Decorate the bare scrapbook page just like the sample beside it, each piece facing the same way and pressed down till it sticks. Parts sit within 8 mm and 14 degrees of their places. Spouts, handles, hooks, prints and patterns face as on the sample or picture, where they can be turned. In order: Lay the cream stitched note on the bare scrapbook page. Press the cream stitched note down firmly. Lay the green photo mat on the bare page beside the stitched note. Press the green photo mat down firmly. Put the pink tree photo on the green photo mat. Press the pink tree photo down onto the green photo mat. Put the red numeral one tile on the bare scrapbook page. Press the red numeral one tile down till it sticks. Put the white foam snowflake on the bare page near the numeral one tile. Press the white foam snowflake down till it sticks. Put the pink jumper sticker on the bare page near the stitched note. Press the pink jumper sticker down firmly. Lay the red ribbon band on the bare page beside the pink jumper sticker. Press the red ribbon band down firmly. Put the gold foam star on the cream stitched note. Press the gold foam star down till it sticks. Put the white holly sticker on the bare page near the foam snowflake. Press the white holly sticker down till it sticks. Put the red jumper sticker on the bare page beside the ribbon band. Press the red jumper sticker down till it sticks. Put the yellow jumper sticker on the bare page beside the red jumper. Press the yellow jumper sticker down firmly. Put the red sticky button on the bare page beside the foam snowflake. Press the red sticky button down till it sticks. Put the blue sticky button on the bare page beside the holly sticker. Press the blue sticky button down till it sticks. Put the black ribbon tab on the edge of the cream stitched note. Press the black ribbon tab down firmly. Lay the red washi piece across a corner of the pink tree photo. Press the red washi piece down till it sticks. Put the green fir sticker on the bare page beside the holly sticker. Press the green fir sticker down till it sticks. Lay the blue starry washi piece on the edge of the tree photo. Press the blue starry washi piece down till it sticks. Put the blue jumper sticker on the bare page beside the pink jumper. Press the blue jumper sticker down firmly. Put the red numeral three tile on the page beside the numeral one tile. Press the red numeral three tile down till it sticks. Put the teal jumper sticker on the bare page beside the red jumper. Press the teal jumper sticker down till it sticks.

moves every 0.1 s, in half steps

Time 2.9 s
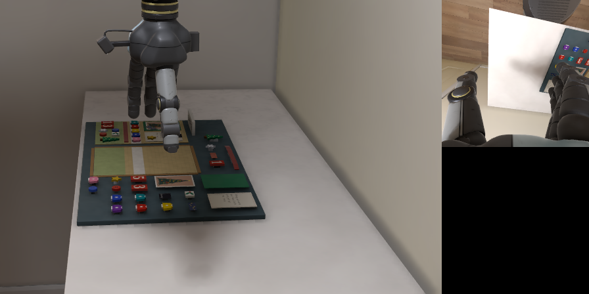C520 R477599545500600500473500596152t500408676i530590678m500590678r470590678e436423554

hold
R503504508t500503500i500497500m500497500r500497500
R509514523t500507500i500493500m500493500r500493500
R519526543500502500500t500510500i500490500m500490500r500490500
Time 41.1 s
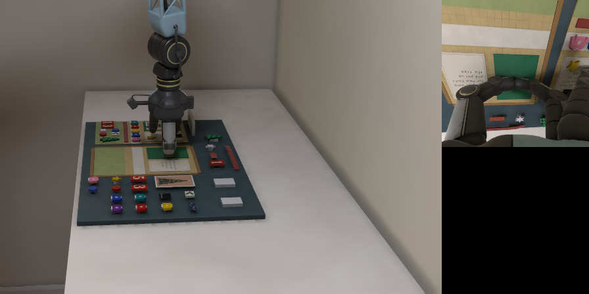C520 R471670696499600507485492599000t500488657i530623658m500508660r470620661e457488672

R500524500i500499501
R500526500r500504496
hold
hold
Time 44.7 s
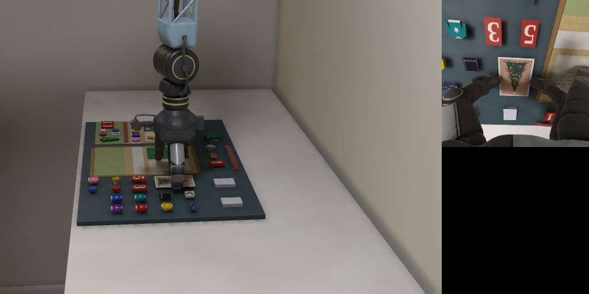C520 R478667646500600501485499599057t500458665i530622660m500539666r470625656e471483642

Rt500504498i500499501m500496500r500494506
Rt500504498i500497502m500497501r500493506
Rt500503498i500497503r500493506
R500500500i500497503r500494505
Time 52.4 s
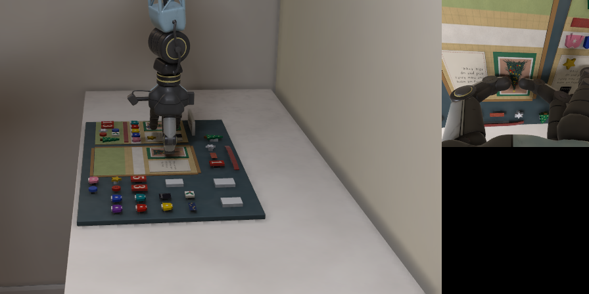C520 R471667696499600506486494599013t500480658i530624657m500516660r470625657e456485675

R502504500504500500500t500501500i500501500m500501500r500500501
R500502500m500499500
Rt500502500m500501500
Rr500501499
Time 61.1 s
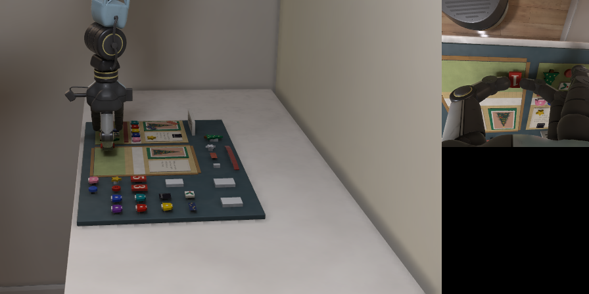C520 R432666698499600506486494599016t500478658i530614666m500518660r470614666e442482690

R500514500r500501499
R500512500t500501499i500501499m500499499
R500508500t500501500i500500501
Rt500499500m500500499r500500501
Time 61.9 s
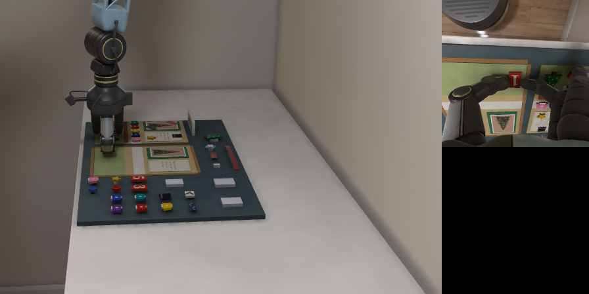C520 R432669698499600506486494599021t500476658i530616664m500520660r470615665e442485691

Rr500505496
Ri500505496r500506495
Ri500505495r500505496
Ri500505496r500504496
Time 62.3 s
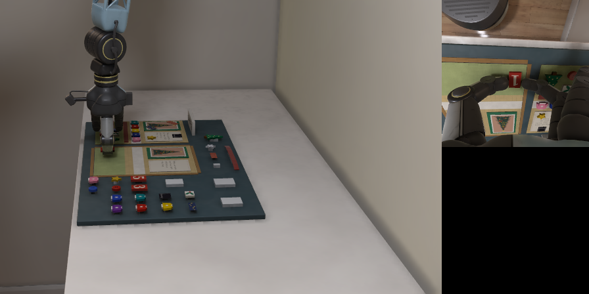C520 R432669698499600506486494599023t500475658i530621660m500522660r470622659e442485691

Ri500503497r500503497
Ri500505496
R500498500
R500494500i500503497
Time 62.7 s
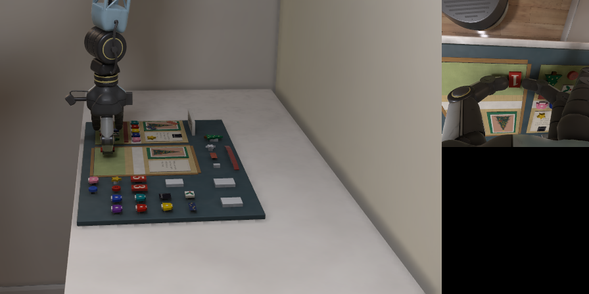C520 R432669698499600506486494599024t500475658i530624657m500522660r470624657e442485691

R500490500t500502500m500498500r500501500
R500490500502500500500t500505500m500495500
R500492498504500500500t500505500m500495500
Rt500504500m500495500
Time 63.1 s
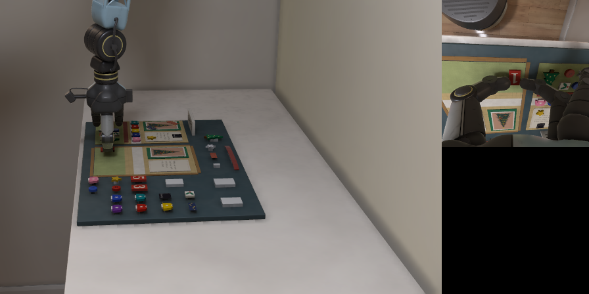C520 R432667698499600508486492599015t500479658i530625657m500518660r470625657e444483689

R500500498t500503500m500495500
R498502500t500503500m500495500
R498504500t500504500m500495500
Rt500504500m500495500
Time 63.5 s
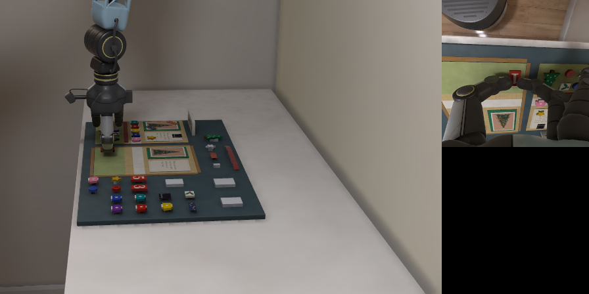C520 R432667698499600508486492599006t500483658i530625657m500512660r470625657e444483689

R500502500t500505500m500495500
R500502500t500505500m500495500
R500504500t500505499
R500508500t500505499
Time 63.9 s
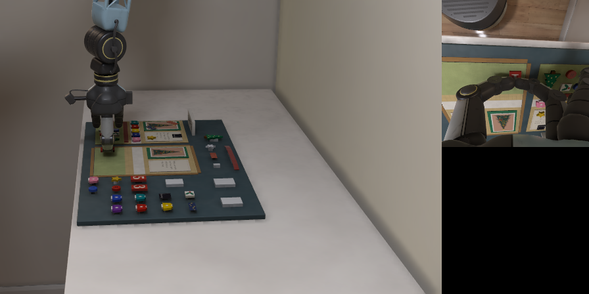C520 R432668698499600508486492599000t500487659i530625657m500508661r470625657e444484689

R500514500t500501499i500499501m500498499r500499501
R500520500i500497502r500498502
R500526500i500497503
R500524500i500497502
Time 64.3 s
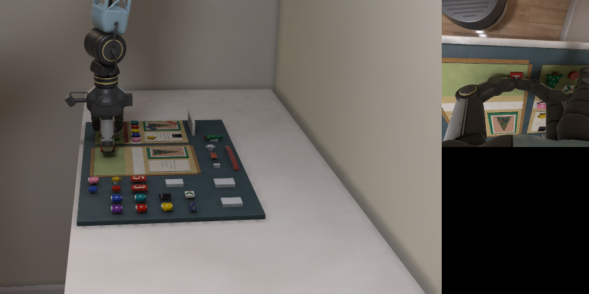C520 R432669698499600508486492599000t500488655i530623659m500508658r470623658e444486689

Ri500498502r500499501
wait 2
R500504502t500499503
R502486502t500498503i500501499m500501502r500501499
R508464503500504500500t500494502i500503497m500508501r500502498
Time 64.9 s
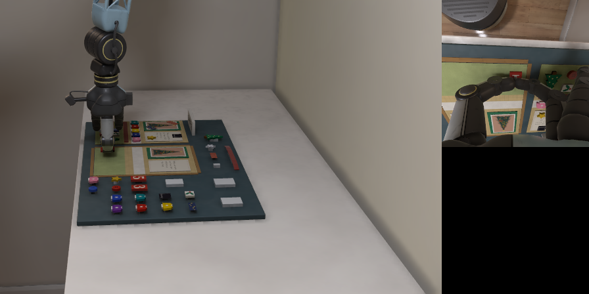C520 R432668698499600508486492599000t500487657i530621660m500508660r470623659e444484689

R520446502500510500500t500490501i500504497m500512500
R542450503500520502500t500489501m500513500r500503497
R566466506500528500500t500492500
R582484508500534500500
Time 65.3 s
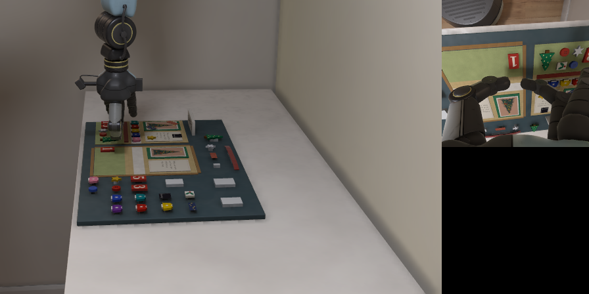C520 R441658699500600508500492600021t500477658i530625657m500521660r470622659e445474685

R584496508498536502500r500504496
R586500509498538500500
R586500509500538500500
R586500509500538500500
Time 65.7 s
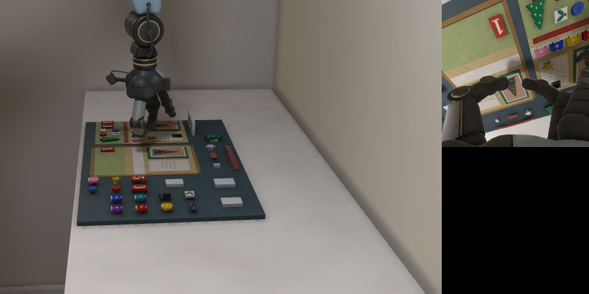C520 R459658701502600507528493596024t500475658i530625657m500523660r470622659e448475682

R586500509500538500500
R584500508500538500500
R584500508500538498500
R586500509498538498500e489524521
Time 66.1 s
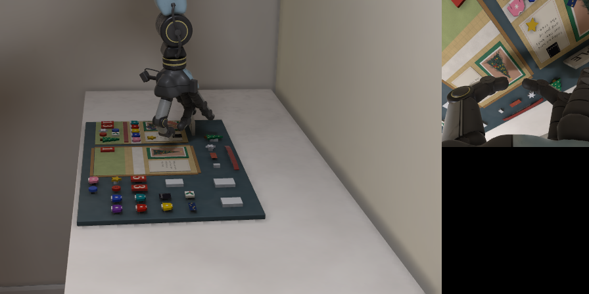C520 R478658702503600506554494584024t500475658i530625657m500523660r470622659e449478682

R584502508498536500500e489528521
R579510510500534500500e492538519
R572518507500532498500e494542515
R548528504500522498500e501546508
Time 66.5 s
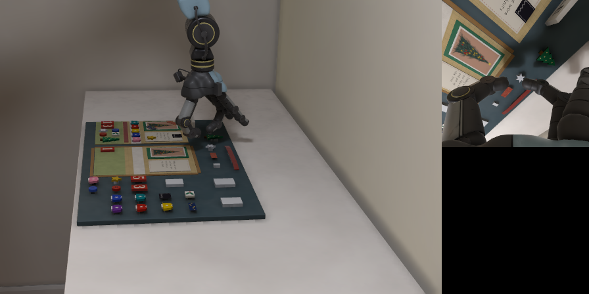C520 R494659704504600504573494568024t500475658i530625657m500523660r470622659e447486686

R526532501500512498500e501540504
R510522499
hold
hold
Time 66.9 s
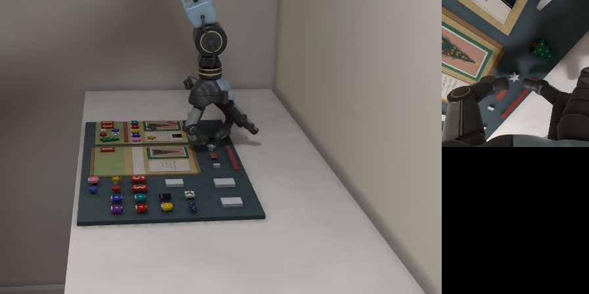C520 R499664705504600504578494562024t500475658i530625657m500523660r470622659e447492687

hold
R498506498
R498512498
R498516498
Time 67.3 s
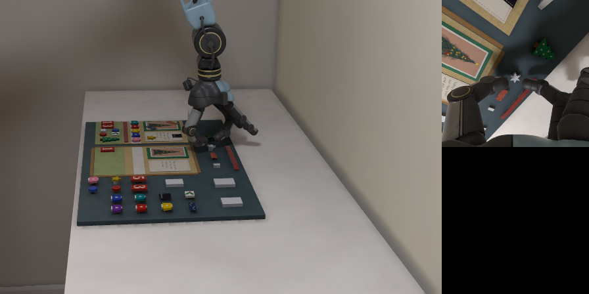C520 R499666704505600504578494562024t500475658i530625657m500523660r470622659e447493687

R500514500
hold
hold
Rt500503500m500498500r500503498
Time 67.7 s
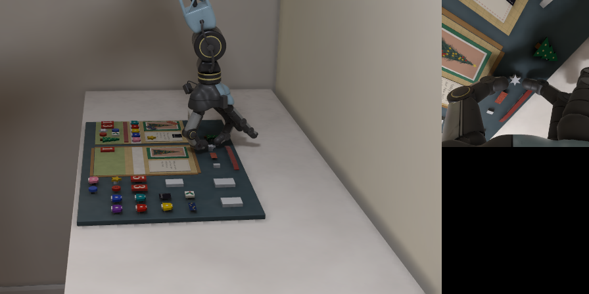C520 R499667704505600504578494562024t500475658i530625657m500523660r470622659e448494686

Rt500506500m500495500
hold
Rm500495500
Rt500498500m500495500
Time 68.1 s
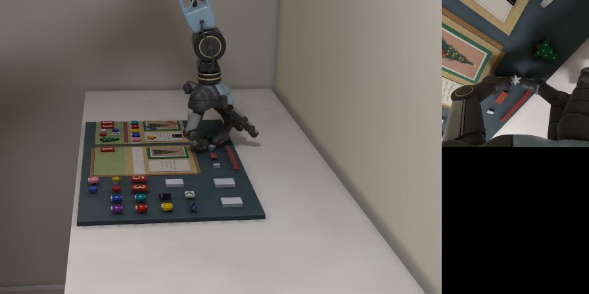C520 R499667704505600504578494562015t500480658i530625657m500518660r470624657e448494686

Rt500499500m500499500
Ri500497502m500499499r500497503
Rt500501500i500496503m500498499r500496504
Ri500495504m500498499r500495504
Rr500498502
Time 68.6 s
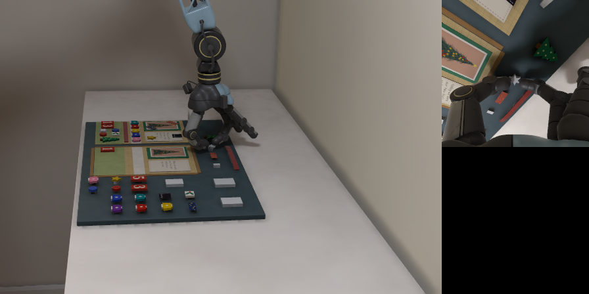C520 R499667704505600504578494562015t500479658i530621660m500517660r470621660e448494686

Rr500499501
Ri500498501r500498501
R500498500i500499501r500499500
R498492498
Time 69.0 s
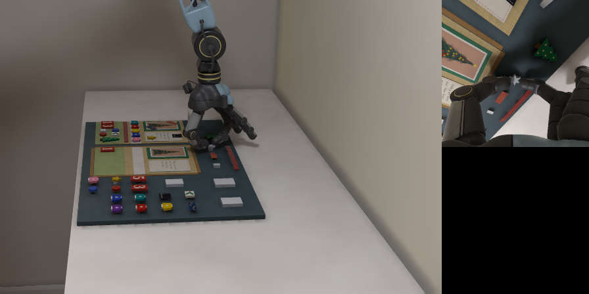C520 R499667704505600504578494562015t500479658i530618662m500517660r470619662e448494686

R494484497r500499500
R485476494r500499501
R458478485
R430486475
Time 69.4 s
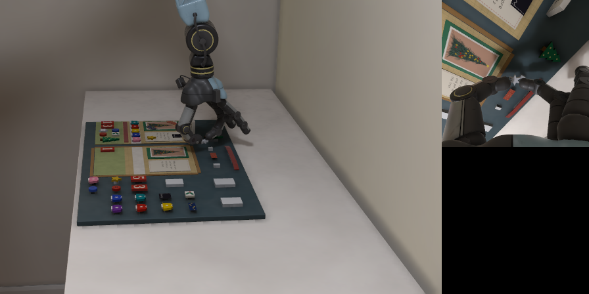C520 R492663702505600504578494562015t500479658i530618662m500517660r470618662e448488686

R411494469
R403498466
R399498465
R398500463
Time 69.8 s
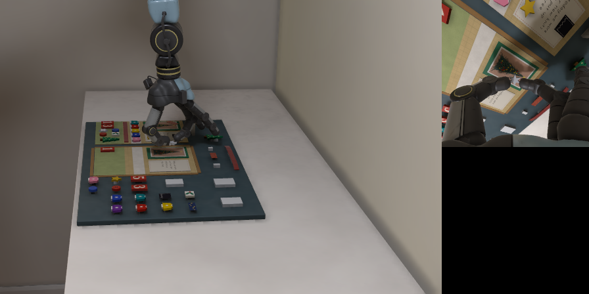C520 R471662695506600504578493562015t500479658i530618662m500517660r470618662e450480681

R397500465
R398500463
R398500463
R400500463e522508470
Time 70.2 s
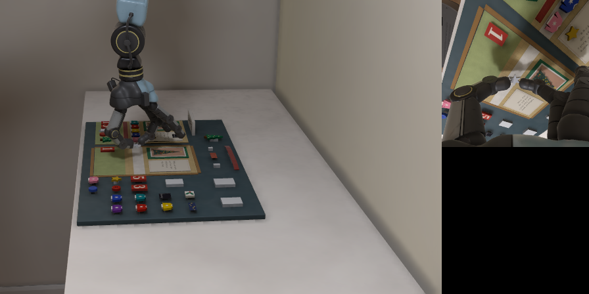C520 R449662687506600504578493562015t500479658i530618662m500517660r470618662e454478676

R403504466500502502500e524518471
R413508469
R438516478
R463520487
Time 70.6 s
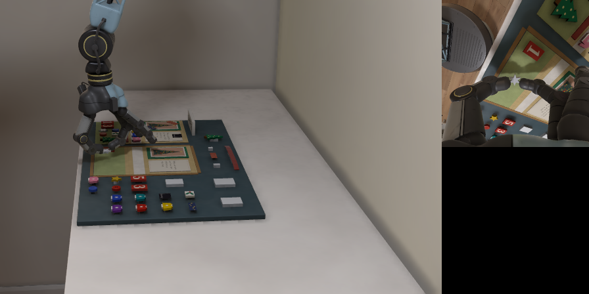C520 R432665681505600504578494562015t500479658i530618662m500517660r470618662e458483671

R483514494
hold
hold
hold
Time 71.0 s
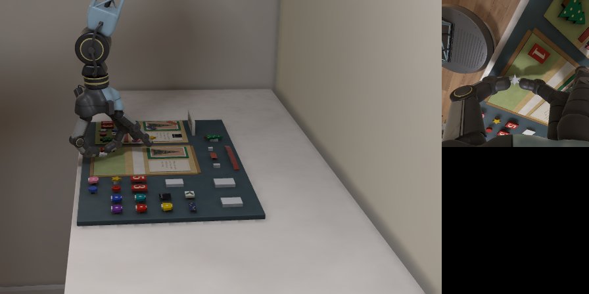C520 R431666681505600504578494562015t500479658i530618662m500517660r470618662e458486671

R502506502
R502514502
R502514500
R500512500
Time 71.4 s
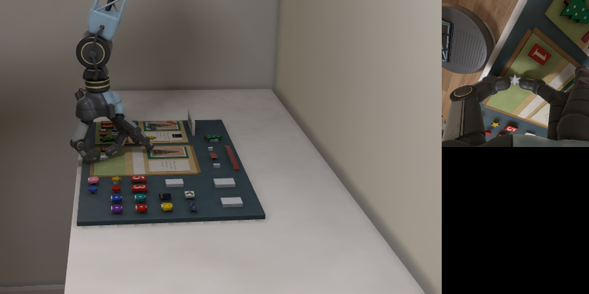C520 R431668681505600504578494562015t500479658i530618662m500517660r470618662e458488671

R500506500m500499500
Rt500499500m500501500
hold
Rt500498500m500502500
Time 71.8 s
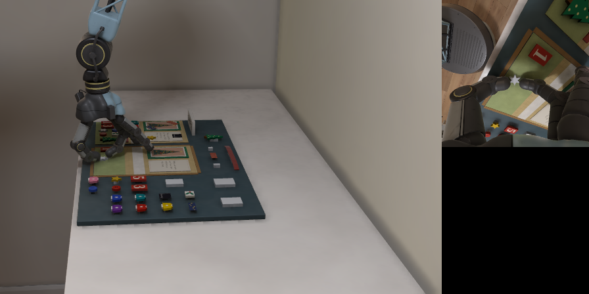C520 R431669681505600504578494562016t500478658i530618662m500518660r470618662e458489671

Rt500498500i500503498m500504500r500503498
Ri500505496m500503500r500505496
Rr500505496
Ri500503498
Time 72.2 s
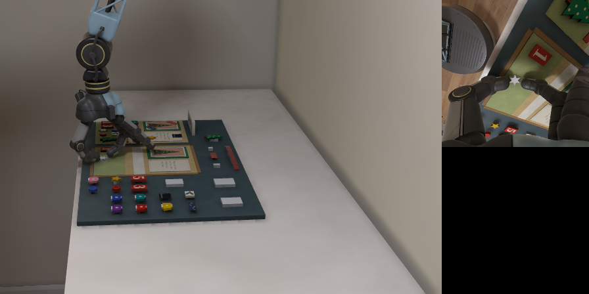C520 R431669681505600504578494562021t500477658i530622660m500521660r470623658e458489671

Ri500503497r500502498
hold
hold
R500496500
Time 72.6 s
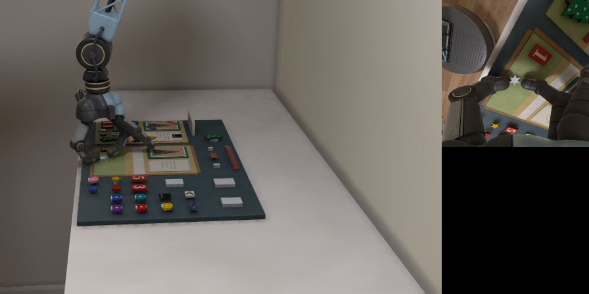C520 R431669681505600504578494562021t500477658i530624657m500521660r470624657e458489671

R500490500t500502500m500498500
R498488500502500498500t500505500m500495500
R498490500t500505500m500495500
R500496498500500498500t500504500m500495500
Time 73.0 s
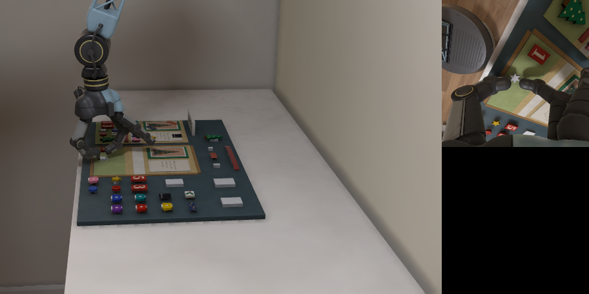C520 R431667681506600505578493562013t500481658i530625657m500517660r470624657e459487670

Rt500504500m500495500
R500504500m500495500
R500504500t500504500m500495500
Rt500504500m500495500
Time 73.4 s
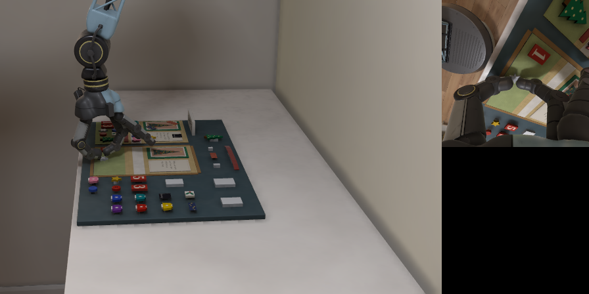C520 R431667681506600504578493562003t500484659i530625657m500511660r470624657e459488670

R500502500t500504500m500495500
Rt500505499
R500504498t500505499
R500510498t500501499i500499501m500498499r500500501
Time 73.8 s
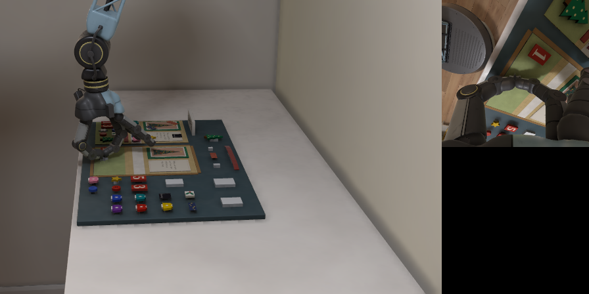C520 R431668681506600504578493562000t500488659i530625657m500508661r470624657e459488670

R498516498i500498502r500498502
R498520500i500497503r500497503
R498526500i500497503r500498502
hold
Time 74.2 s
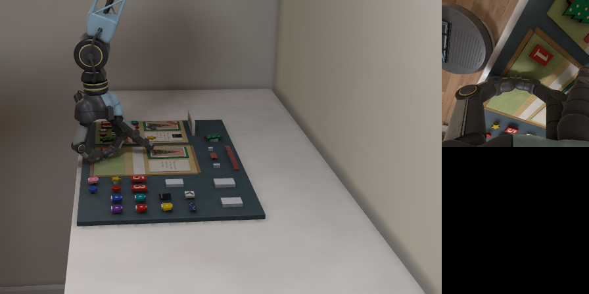C520 R431669681506600504578492562000t500488655i530622660m500508658r470622660e459490671

R500524500i500499500
hold
hold
R500508500i500503497
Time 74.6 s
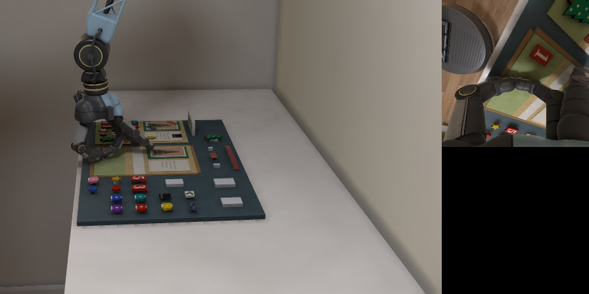C520 R431669681506600504578492562000t500488655i530617664m500508658r470622659e459490671

R500494500t500498503i500503497m500501502r500501499
R501480494500502500500t500493503i500503497m500508502r500502498
R500468482500506500500t500489501i500504497m500513500
R501468460502516500500t500488501i500505496m500514500r500503497e529476445
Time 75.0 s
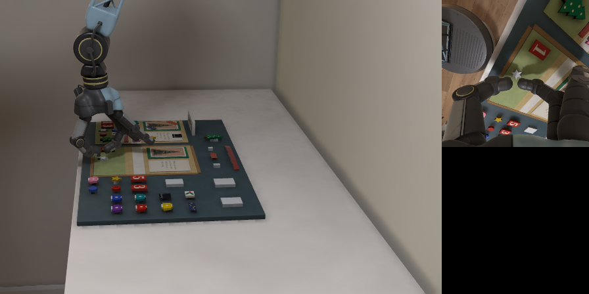C520 R431664678506600504580492559012t500481658i530616664m500517660r470622660e459486669

R500480437500526500500i500506495r500504496e542494423
R501490424500530500500t500495500i500505496
R500496419500532502500i500505496
R500500417500532502500i500505496
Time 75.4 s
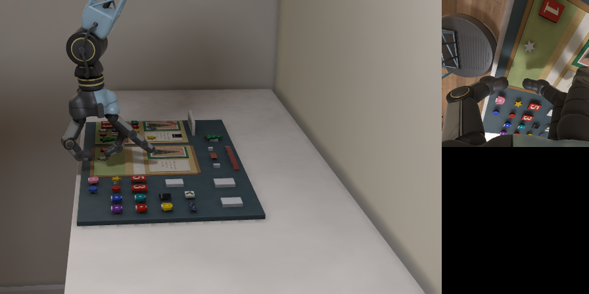C520 R431662662506600503592493539026t500475658i530621660m500524660r470622659e469486650

R500500417500532502500i500504496
R502502422500532502500i500503497
R501504430500528500500i500503497
R500510450500520500500i500505496
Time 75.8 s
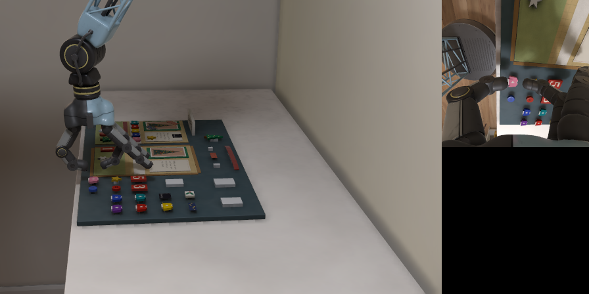C520 R431663645506600502598494517026t500474658i530621660m500524660r470622660e475490629

R500512468498512500500
R500508484498506500500i500503497
hold
hold
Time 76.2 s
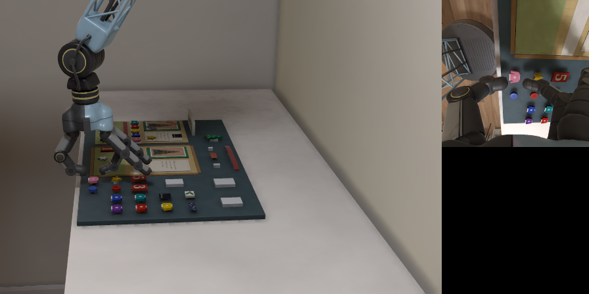C520 R431664642506600501599494514026t500474658i530625657m500524660r470622660e476492624

R500506500
R498512500e503514490
R498514500e503516490
R500514500e502512498
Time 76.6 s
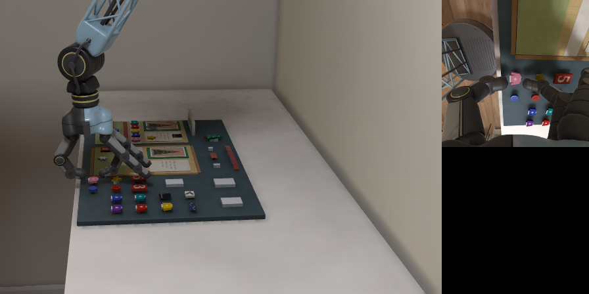C520 R431667642506600501599494514026t500474658i530625656m500524660r470622660e476495623

hold
hold
R500500500t500502500m500499500r500503497
Rt500505500m500495500
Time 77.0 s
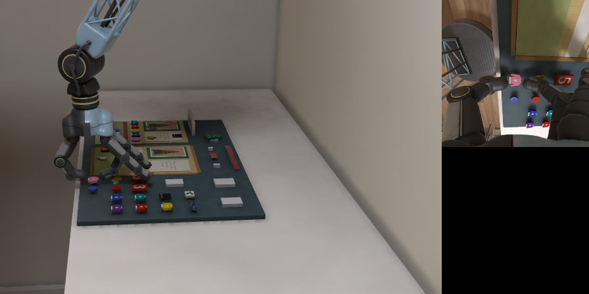C520 R431668642506600501599494514025t500475658i530625656m500523660r470622660e476496623

hold
Rt500504500m500495500
Rt500503500m500495500
Rt500503500m500495500
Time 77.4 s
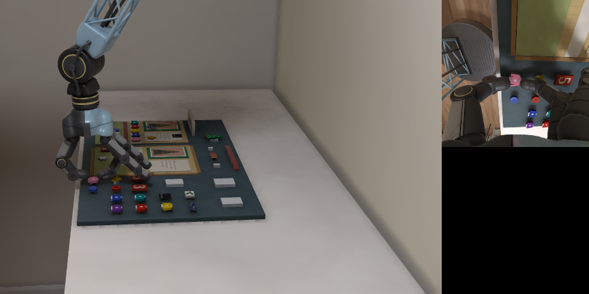C520 R431668643506600501599494514016t500479658i530625656m500518661r470621660e476496623

Rt500499499i500499501m500499499r500503497
Ri500496503r500502498
Ri500495504r500501499
Rt500501500i500495504m500498500r500501499
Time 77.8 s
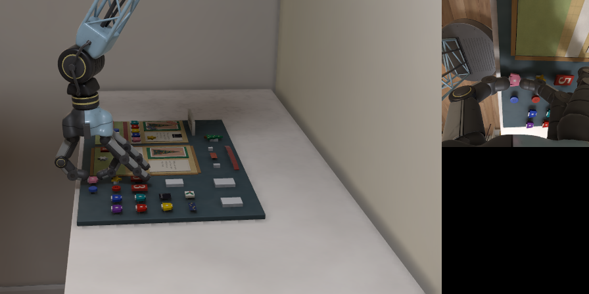C520 R431668643506600501599494514017t500478657i530621660m500518660r470619662e476496623

Rm500498500
Ri500498502
hold
Ri500499501
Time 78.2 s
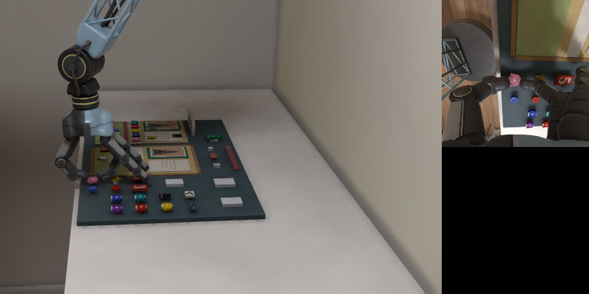C520 R431668643506600501599494514016t500478658i530619662m500518660r470618663e476496623

hold
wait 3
R500496500
R500492502
R503484504
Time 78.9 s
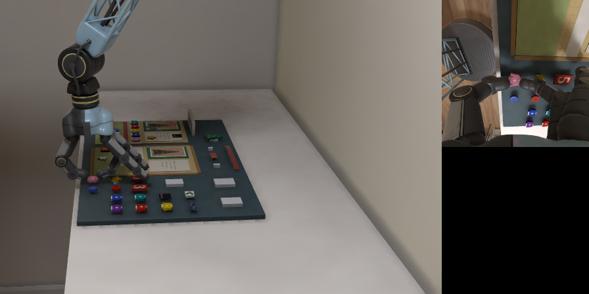C520 R431667643506600501599494514016t500478658i530619662m500518660r470618663e476495624

R509478509
R529480526
R549486542500500502500
R565494558
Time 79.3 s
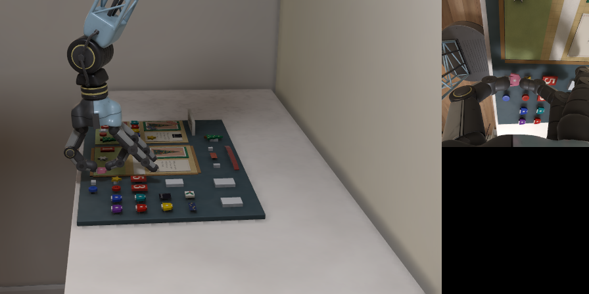C520 R437663648506600501599494514016t500478658i530619662m500518660r470618663e475488629

R571498563
R569504561
R564508556
R545514540
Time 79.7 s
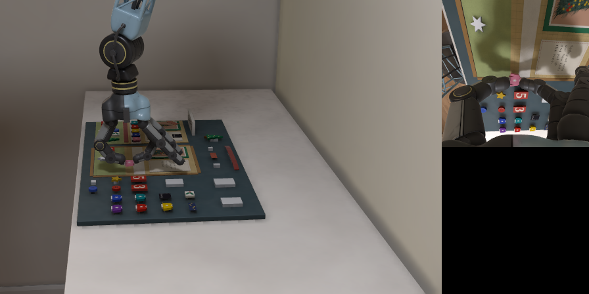C520 R452664661505600501599495514016t500478658i530619662m500518660r470618663e470482645

R525518523500498498500
R509514507
hold
hold
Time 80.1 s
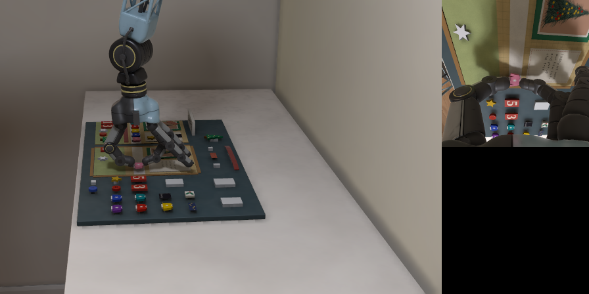C520 R456666664506600501599494515016t500478658i530619662m500518660r470618663e469484649

R500498500
R500500500
R502506500
R502510500
